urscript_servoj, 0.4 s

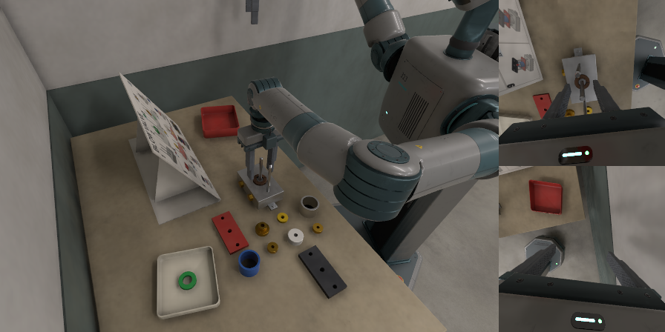R joints -18 131 26 87 128 -94 14, 522 -501 346, 0 0 -100, 0 -100 0, 128. L joints 103 24 -100 103 101 -83 7, 574 65 86, 0 1 -100, -94 -34 0, 56. Torso joints 630. Base. Camera 705 638 694, -12 -70 -71, -99 15 2
servoj([-0.3075, 2.2822, 0.4467, 1.5152, 2.2404, -1.6420, 0.2421]) # right
rq_move(0) # right
servoj([1.8055, 0.4176, -1.7507, 1.7973, 1.7595, -1.4483, 0.1290]) # left
rq_move(142) # left
set_torso([0.630])
set_base([0.000, 0.000, 0.0000])

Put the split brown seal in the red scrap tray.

servoj([1.7625, 0.4187, -1.7775, 1.8112, 1.7079, -1.4076, 0.1426]) # left
set_base([0.000, 0.000, -0.0001])
